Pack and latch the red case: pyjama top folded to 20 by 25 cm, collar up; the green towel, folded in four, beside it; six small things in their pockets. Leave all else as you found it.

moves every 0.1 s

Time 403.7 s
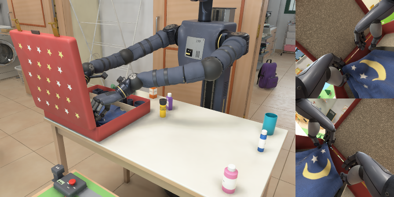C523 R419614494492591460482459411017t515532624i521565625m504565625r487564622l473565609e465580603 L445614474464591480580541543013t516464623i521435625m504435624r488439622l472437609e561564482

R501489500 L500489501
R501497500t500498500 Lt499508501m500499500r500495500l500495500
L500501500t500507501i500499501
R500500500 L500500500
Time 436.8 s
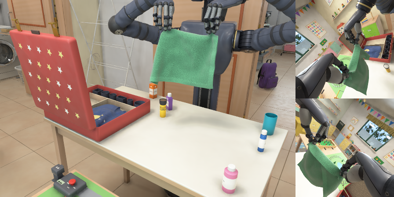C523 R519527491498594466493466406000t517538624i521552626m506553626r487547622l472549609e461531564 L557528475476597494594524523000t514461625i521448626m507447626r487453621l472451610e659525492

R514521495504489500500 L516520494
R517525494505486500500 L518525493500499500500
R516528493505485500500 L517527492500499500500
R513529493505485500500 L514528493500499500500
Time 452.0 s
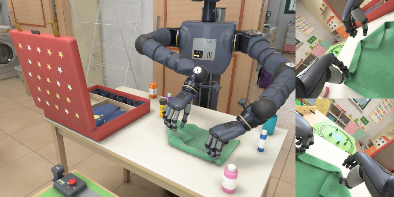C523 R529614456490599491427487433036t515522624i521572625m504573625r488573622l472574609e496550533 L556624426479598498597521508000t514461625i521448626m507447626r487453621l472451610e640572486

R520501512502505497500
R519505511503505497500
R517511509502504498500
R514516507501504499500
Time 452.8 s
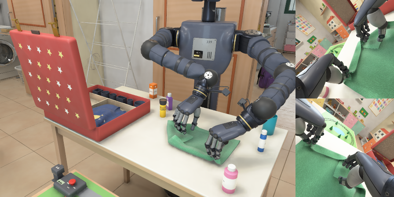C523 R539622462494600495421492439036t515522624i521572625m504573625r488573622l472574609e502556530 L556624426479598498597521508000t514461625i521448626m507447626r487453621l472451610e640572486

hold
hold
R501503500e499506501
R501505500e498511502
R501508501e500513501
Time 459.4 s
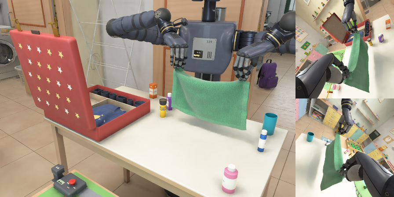C523 R532564493505599491546489412000t515541625i521554626m502550626r488547622l473549609e457536569 L583564455489599500599511496000t514461625i521448626m507447626r487453621l472451610e672544494

hold
hold
R500500501
hold
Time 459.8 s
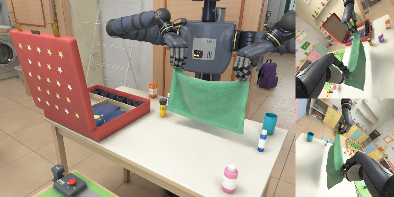C523 R532564493505599491546489412000t515541625i521554626m502550626r488547622l473549609e457536569 L583564455489599500599511496000t514461625i521448626m507447626r487453621l472451610e672544494

hold
R500500500
hold
hold
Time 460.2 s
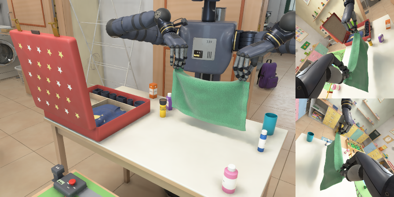C523 R532564493505599491546489412000t515541625i521554626m502550626r488547622l473549609e457536569 L583564455489599500599511496000t514461625i521448626m507447626r487453621l472451610e672544494

hold
hold
hold
hold
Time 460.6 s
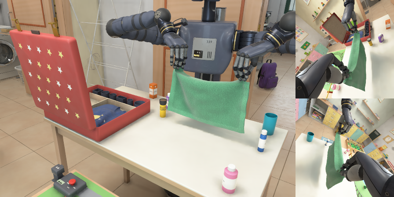C523 R532564493505599491546489412000t515541625i521554626m502550626r488547622l473549609e457536569 L583564455489599500599511496000t514461625i521448626m507447626r487453621l472451610e672544494

hold
hold
hold
hold
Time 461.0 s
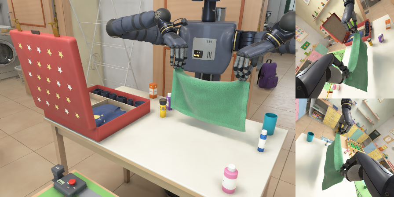C523 R532564493505599491546489412000t515541625i521554626m502550626r488547622l473549609e457536569 L583564455489599500599511496000t514461625i521448626m507447626r487453621l472451610e672544494

hold
hold
hold
hold
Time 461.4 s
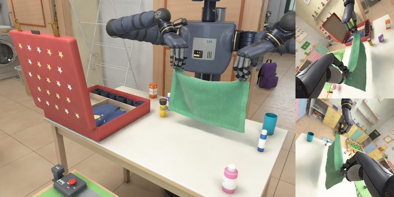C523 R532564493505599491546489412000t515541625i521554626m502550626r488547622l473549609e457536569 L583564455489599500599511496000t514461625i521448626m507447626r487453621l472451610e672544494

hold
hold
hold
hold
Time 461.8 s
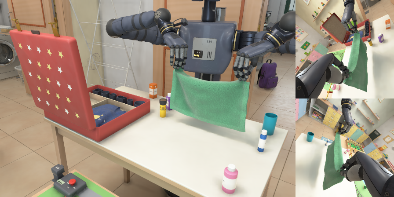C523 R532564493505599491546489412000t515541625i521554626m502550626r488547622l473549609e457536569 L583564455489599500599511496000t514461625i521448626m507447626r487453621l472451610e672544494

hold
hold
hold
hold
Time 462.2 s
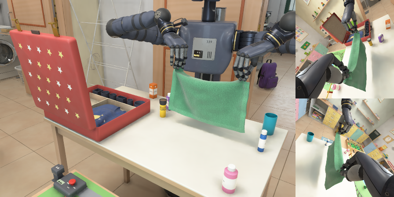C523 R532564493505599491546489412000t515541625i521554626m502550626r488547622l473549609e457536569 L583564455489599500599511496000t514461625i521448626m507447626r487453621l472451610e672544494

hold
hold
hold
hold
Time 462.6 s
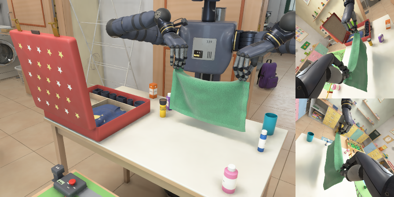C523 R532564493505599491546489412000t515541625i521554626m502550626r488547622l473549609e457536569 L583564455489599500599511496000t514461625i521448626m507447626r487453621l472451610e672544494

hold
hold
hold
hold
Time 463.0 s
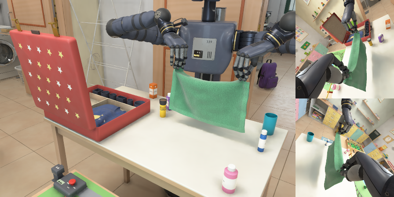C523 R532564493505599491546489412000t515541625i521554626m502550626r488547622l473549609e457536569 L583564455489599500599511496000t514461625i521448626m507447626r487453621l472451610e672544494

hold
hold
hold
hold
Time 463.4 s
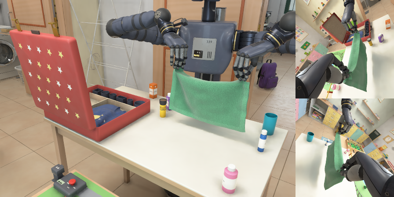C523 R532564493505599491546489412000t515541625i521554626m502550626r488547622l473549609e457536569 L583564455489599500599511496000t514461625i521448626m507447626r487453621l472451610e672544494

hold
hold
hold
R495503499500499500500 L497503498500499499500
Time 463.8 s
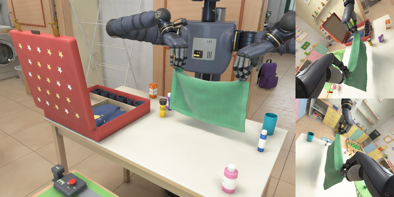C523 R532564493505599491546489412000t515541625i521554626m502550626r488547622l473549609e457536569 L583564454489599500599511496000t514461625i521448626m507447626r487453621l472451610e672544494

R490507497501498501500 L493507495500497499500
R485511496501498501500 L490511493500496499500
R484514495501497501500 L489514491500495499500
R485516493501497500500 L488516491500496499500
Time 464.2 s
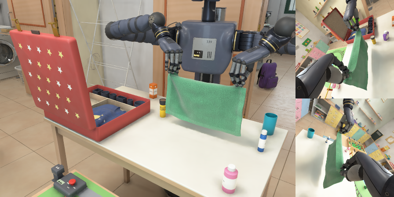C523 R526569491504600492550491414000t515541625i521554626m502550626r488547622l473549609e455539570 L578569451491600500600509502000t514461625i521448626m507447626r487453621l472451610e669545493

R486517492501498500500 L488517490500496499500
R487518492 L489518491
R488518492 L489518491
R489518491e499506501 L490518491
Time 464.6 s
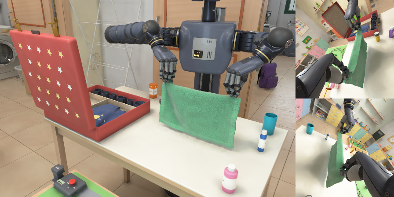C523 R521577487505600493551492414000t515541625i521554626m502550626r488547622l473549609e454544571 L573577447492600500600508505000t514461625i521448626m507447626r487453621l472451610e665547490

R490518490 L490518491e491505496
R491517489 L490518489e490504496
R491517488 L490517488e489504496
R490517488 L490517488
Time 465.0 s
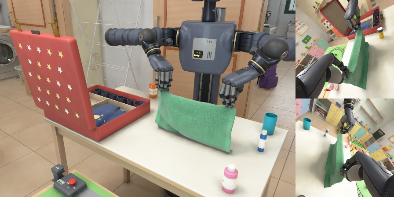C523 R516585482505600493551492414000t515541625i521554626m502550626r488547622l473549609e454547570 L569585442492600500600508505000t514461625i521448626m507447626r487453621l472451610e660549488

R489516487 L490516487
R489515487 L490515486
R490515487 L490514486
R490515487 L490515487
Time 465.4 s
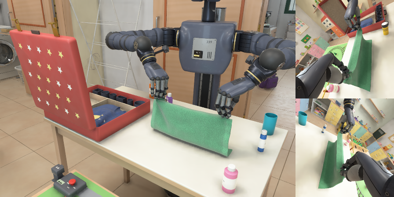C523 R512592477505600493551492414000t515541625i521554626m502550626r488547622l473549609e455551568 L565592436492600500600508505000t514461625i521448626m507447626r487453621l472451610e653553486

R489515486 L489515487
R489515486 L489515486
R489515486 L489515486
R489515486 L489515486
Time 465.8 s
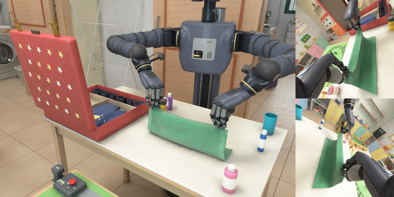C523 R507599470505600493551492414000t515541625i521554626m502550626r488547622l473549609e457555566 L560598430492600500600508505000t514461625i521448626m507447626r487453621l472451610e645556484

R489514486 L490515486
R489514486 L490514486
R490514487 L489513487
R492511490 L491511490
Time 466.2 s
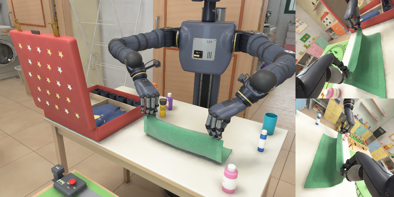C523 R503605464505600493550492414000t515541625i521554626m502550626r488547622l473549609e459559562 L555605424492600500600508505000t514461625i521448626m507447626r487453621l472451610e635559483

R495507494 L495507493
R497502497 L498502497
hold
hold
hold
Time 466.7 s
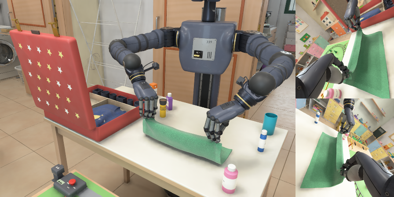C523 R502606463504600493551492414000t515541625i521554626m502550626r488547622l473549609e460560561 L554606423492600500600508505000t514461625i521448626m507447626r487453621l472451610e631560483

hold
R503502503e498496503 L503501502
R506503507 L506503506
R508504510499499500500 L508506509
